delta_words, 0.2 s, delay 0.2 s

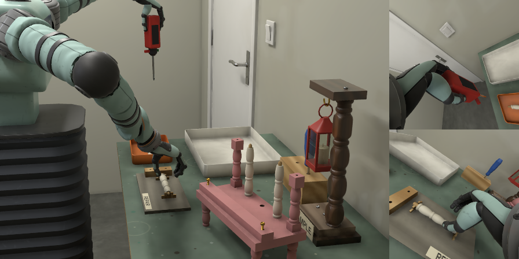R -73 528 1307, -6 96 28, 98 0 19, 35, tips 13 16 104, 18 63 105, 4 63 105. L -137 185 1742, 0 100 1, -78 0 -63, 36, tips 10 -11 104, 17 -59 105, 4 -61 104. Base. Camera 1415, 0 30 96, 100 0 0

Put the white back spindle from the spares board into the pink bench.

R left 1 down 7 away 3 tipnear 1 close 1t500500500i500500500m500500500 L up 1 close 15t502473494i499514496m500511496 B500500500
